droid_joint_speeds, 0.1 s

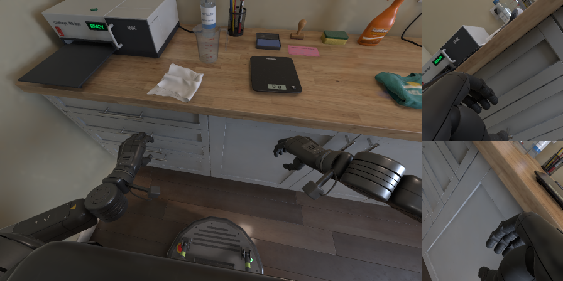R joints 38 70 -48 142 39 -55 40, 377 -177 829, 15 9 -98, 83 53 18, 28, tips 15 25 125, 21 69 125, 4 69 125, -12 69 122, -28 71 109. L joints -21 62 -21 144 -40 -60 86, 371 274 805, 60 5 -80, -79 -7 -61, 41, tips 15 -19 124, 21 -75 125, 4 -75 125, -13 -76 121, -28 -78 109. Torso joints 215. Base. Head 8 50. Camera 124 11 1287, 54 9 -84, 14 -99 -2

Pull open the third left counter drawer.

[0.00, 0.00, 0.00, 0.01, 0.00, 0.00, 0.01, 0.70, 0.000, 0.000, 0.000, 0.000, 0.000, 0.000, 0.000, 0.000, 0.000, 0.000, 0.000, 0.000, 0.000, 0.000, 0.000, -0.27, 0.10, 0.17, -0.18, -0.20, 0.20, 0.33, 0.57, 0.000, 0.000, 0.000, 0.000, 0.000, 0.000, 0.000, 0.000, 0.000, 0.000, 0.000, 0.000, 0.000, 0.000, 0.000, 0.000, 0.000, 0.000, 0.00, 0.00, 0.00]
